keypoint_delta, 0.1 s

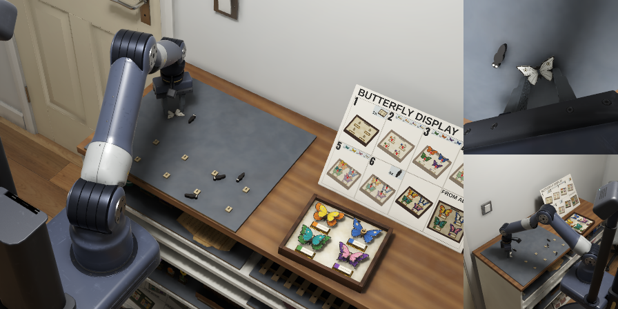R -133 1422 1554, 0 100 0, -95 0 -32, 40. Base. Camera 1443, 2 72 69, 100 -3 0

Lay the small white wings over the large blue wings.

R501489500495500498503500500
